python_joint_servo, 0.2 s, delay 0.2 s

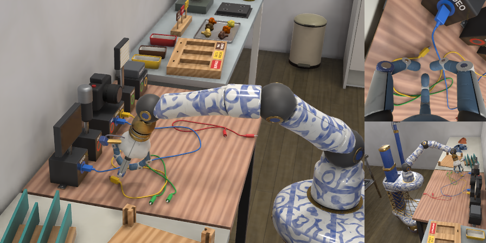R joints -52 50 -57 79 31 51 88, 656 135 53, 35 -19 -92, -3 -98 19, 22, tips 0 -19 133, 17 9 133, -17 10 133. Torso joints 411. Base. Camera 176 1529 989, 20 -86 -47, -97 -24 3
arm.servo_j([-0.912, 0.873, -0.987, 1.380, 0.539, 0.898, 1.541])
arm.gripper.move(0.022)
arm.move_thumb(0.000, -0.019, 0.133)
arm.move_index(0.017, 0.009, 0.133)
arm.move_middle(-0.017, 0.010, 0.133)
torso.move(0.411)
base.move(0.000, 0.000, 0.000)

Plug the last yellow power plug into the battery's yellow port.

arm.servo_j([-0.909, 1.013, -1.043, 1.257, 0.557, 1.021, 1.843])
arm.move_index(0.016, 0.009, 0.133)
